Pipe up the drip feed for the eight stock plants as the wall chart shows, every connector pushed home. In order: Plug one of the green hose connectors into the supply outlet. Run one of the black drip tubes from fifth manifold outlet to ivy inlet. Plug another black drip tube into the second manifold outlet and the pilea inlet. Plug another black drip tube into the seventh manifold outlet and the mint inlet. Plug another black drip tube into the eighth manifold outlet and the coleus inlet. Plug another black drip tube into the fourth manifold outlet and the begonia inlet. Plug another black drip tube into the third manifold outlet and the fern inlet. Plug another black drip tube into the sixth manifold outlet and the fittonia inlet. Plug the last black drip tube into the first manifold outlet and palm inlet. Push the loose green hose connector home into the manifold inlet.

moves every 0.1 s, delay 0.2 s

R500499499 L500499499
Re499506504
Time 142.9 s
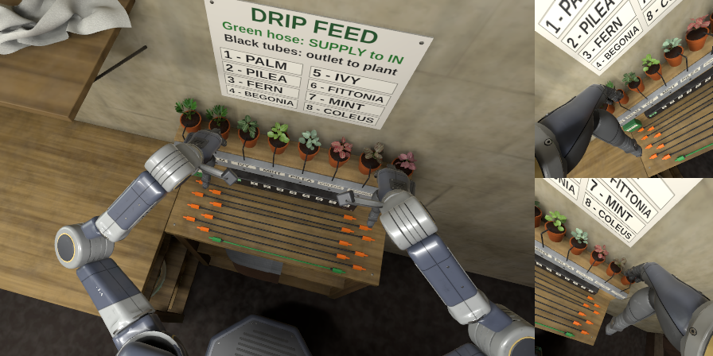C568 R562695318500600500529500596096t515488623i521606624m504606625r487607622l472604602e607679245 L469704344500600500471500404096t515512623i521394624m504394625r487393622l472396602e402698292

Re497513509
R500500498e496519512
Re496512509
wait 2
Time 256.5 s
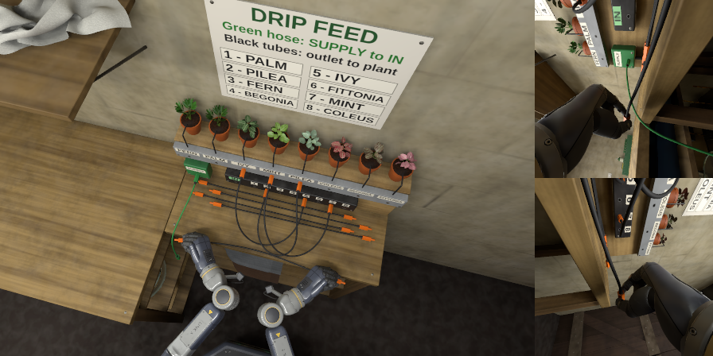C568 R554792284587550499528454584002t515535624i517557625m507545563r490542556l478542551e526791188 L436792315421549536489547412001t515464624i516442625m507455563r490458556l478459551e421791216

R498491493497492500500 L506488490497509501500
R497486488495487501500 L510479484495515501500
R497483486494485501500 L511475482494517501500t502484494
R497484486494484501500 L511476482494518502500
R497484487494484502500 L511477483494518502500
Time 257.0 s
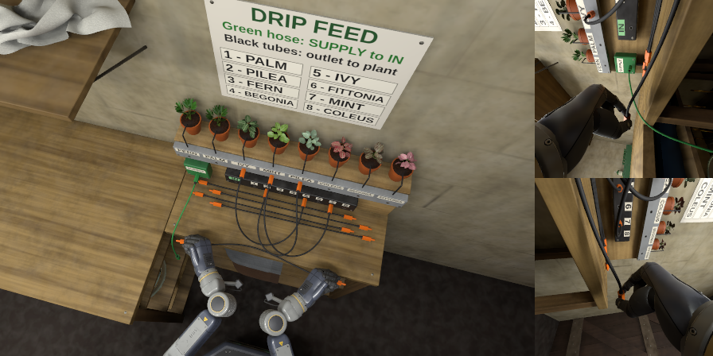C568 R553788281586551508516459590001t515535624i516557625m507545563r490543556l478542551e525792178 L439786311427551545475542413001t515464624i517441625m507455563r490457556l478458551e419792207

R497484488494485502500 L511476483494517502500
R497484488494485501500 L511476483494517502500
R498483488494485500500 L513476484495517502500
R500483490494485500500 L518476485495517503500
R503484493494485500500 L526476487495516503500
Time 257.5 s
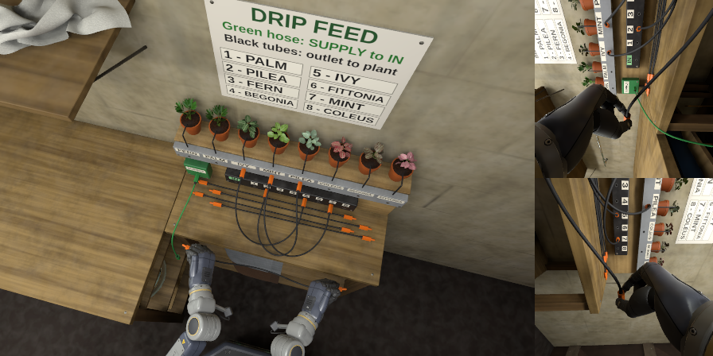C568 R552780276580554525492469595001t515535624i516557625m507545563r490543556l478542551e521791168 L446774303441554560448532421001t515464624i517441625m507455563r490457556l478458551e418792201

R505484497495485499500 L534477489496515504500
R506484499496485498500 L540477490497515504500
R507484500496485498500 L543476490497515504500
R507484500495485497500 L543476490497514504500
R507484501495485497500 L543477491497514504500
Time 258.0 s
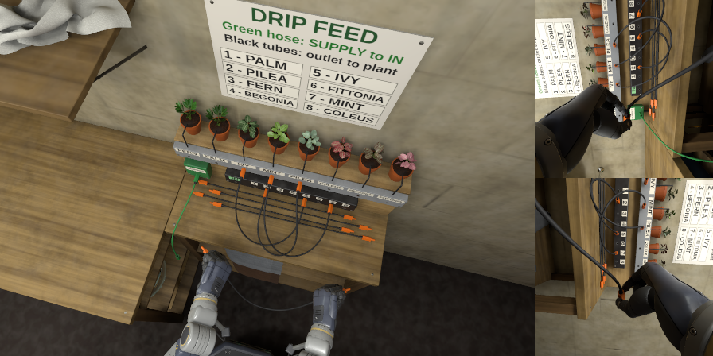C568 R553772274572556541465479591001t515535624i516557625m507545563r490543556l478542551e520791168 L462761297458556571424522438001t515464624i517441625m507455563r490457556l478458551e421791213

R507484501495485498500 L543477491497515504500
R507483501496485498500 L543476491497515504500
R507484502496485498500 L542477492498515504500t504484494
R507488505496485498500 L540481496498516503500
R507491509497484498500 L538486502499516503500
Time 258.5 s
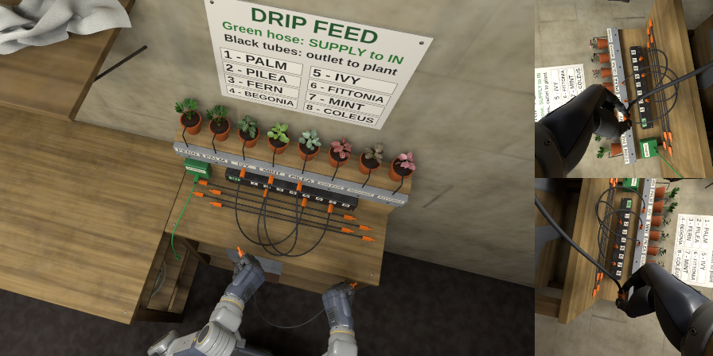C568 R557763275561557555439489579001t515535624i516557625m507545563r490543556l478542551e526791181 L488749293474557578409511461001t515464624i517441625m507455563r490457556l478458551e434783236

R508494514498483498500 L535491507500517502500
R508496517499483498500 L533495511500518502500
R507497518500483498500 L533497513500519502500
R507497519500483498500 L532497513501519501500
R508497520499484498500 L532497513501519501500
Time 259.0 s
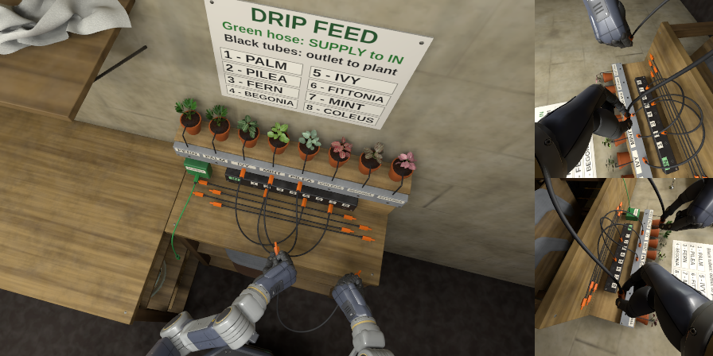C568 R561759282544558569418495556001t515535624i516557625m507545563r490543556l478542551e537788196 L510742295496558581400505491001t516464624i517441625m507455563r490457556l478458551e443773247

R507498520499484498500 L532498514501518501500
R505501521500486498500 L529499517501516501500
R503506523500489498500 L524502520500512501500
R499513526500493499500 L518506523500508500500
R496518529 L514509525
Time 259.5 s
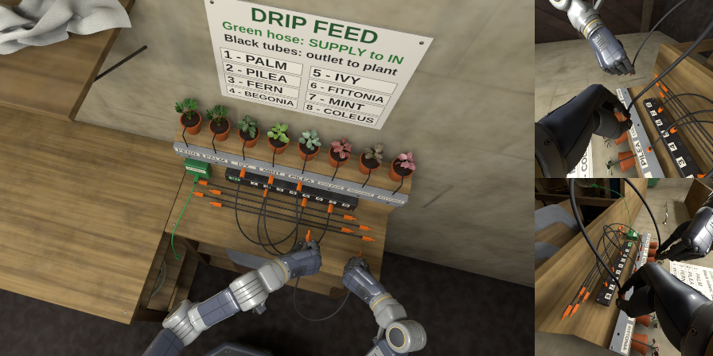C568 R564759296522557579404500527001t515535624i516557625m507545563r490543556l478542551e549779208 L531741304522557579404500527001t516464624i517441625m507455563r490457556l478458551e446764256

R495521530 L511511527
R494521531 L510512527
R494521530 L509511527
R495521528 L509510525
R495518525 L508509521
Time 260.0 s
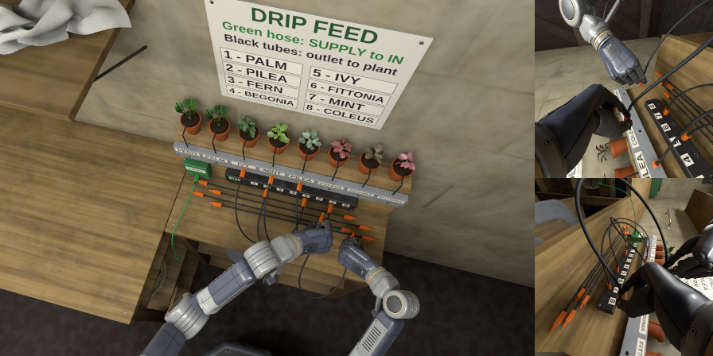C568 R562770312518557580403500522001t515535624i516557625m507545563r490543556l478542551e548777213 L539746319526558577405500532001t516464624i517441625m507455563r490457556l478458551e448759259

R495515522 L506508518
R496513518 L505506515
R496509513t504517494 L504504512
R498504506 L501501506
R499500501
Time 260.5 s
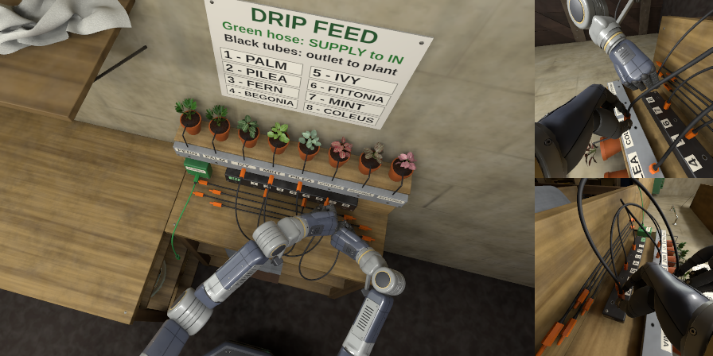C568 R561779324519557580403500523001t515535624i516557625m507545563r490543556l478542551e548775216 L543751329526558577405500532001t516464624i517441625m507455563r490457556l478458551e451755260

hold
hold
hold
hold
R498499499
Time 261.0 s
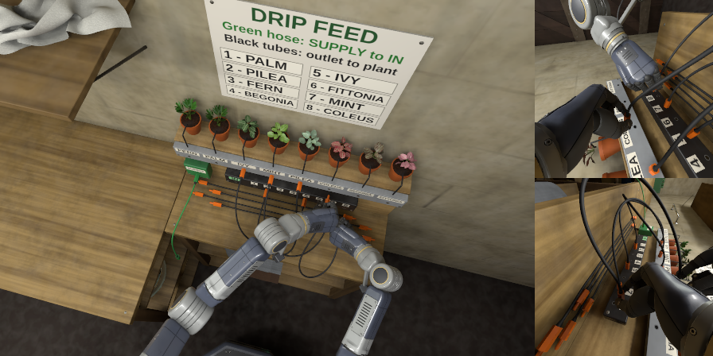C568 R560780326519557580403500523002t516535624i516557625m507545563r490543556l478542551e547774217 L543751331526557578405500532001t516464624i517441625m507455563r490457556l478458551e451754261

L498500499
hold
hold
hold
hold
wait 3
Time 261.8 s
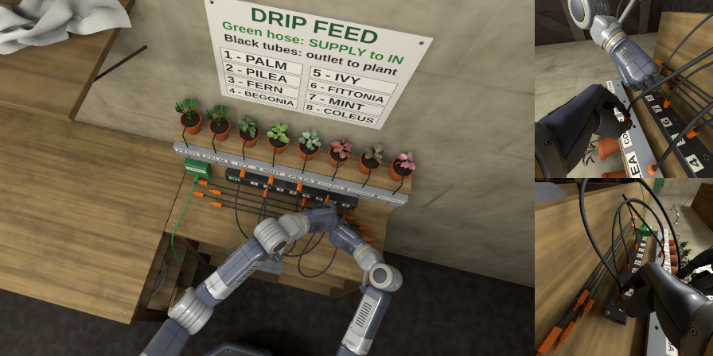C568 R560780326519557580403500523002t516535624i516557625m507545563r490543556l478542551e547775217 L543752331526557578405500532001t516464624i517441625m507455563r490457556l478458551e451754261

R500504503500498500500 L500504503
R501509507500497500500 L501509507
R502511509500497500500 L502510509500499500500
R502510508500497499500 L501509509
R501505506t502518494i503486495 L501505506
R500501504500499500500 L500501503
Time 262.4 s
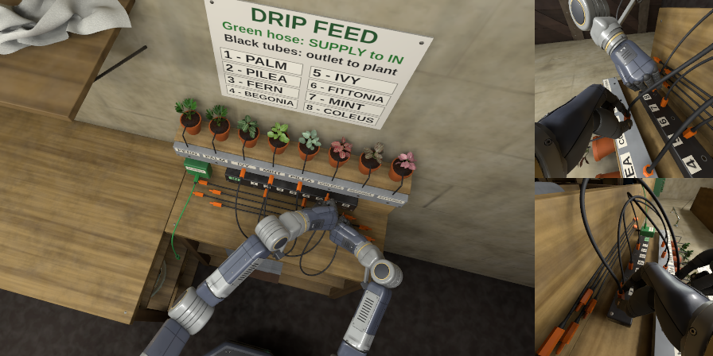C568 R561783329516557580402500519002t516535624i516557625m507545563r490543556l478542551e548773219 L544755334526558578405500531001t516464624i517441625m507455563r490457556l478458551e451754261

R499500502 L499499501
hold
Rt502516494i501484494
hold
hold
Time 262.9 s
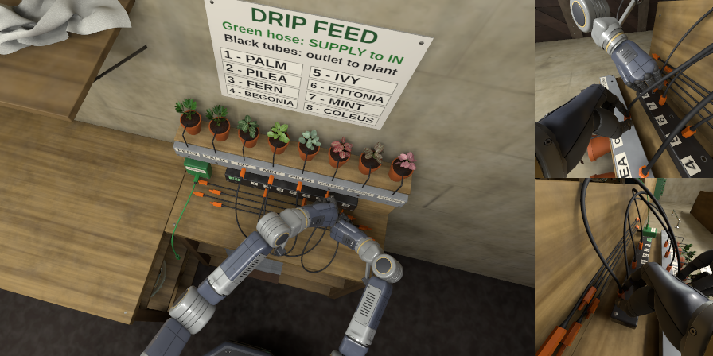C568 R561785332514557581402500517001t515536624i517558626m507545563r490543556l478542551e549771221 L545757336526558578405500531001t516464624i517441625m507455563r490457556l478458551e452753261

hold
hold
hold
hold
hold
